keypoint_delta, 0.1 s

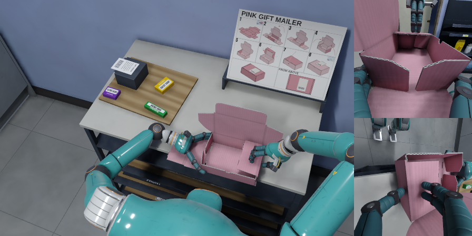R 215 1196 673, -47 86 19, -81 -50 31, 34, tips 0 -26 145, 12 25 147, -12 24 147. L 34 1253 746, 90 27 -34, -35 0 -94, 126, tips 0 86 139, 12 -87 138, -12 -86 140. Base. Camera 2129, -6 80 60, 100 8 0

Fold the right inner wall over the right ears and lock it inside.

R480497510537508483537529484t500500500i500500500m500499500 L501500500499500500499500500t500498501i500501501m500502501 B500500500
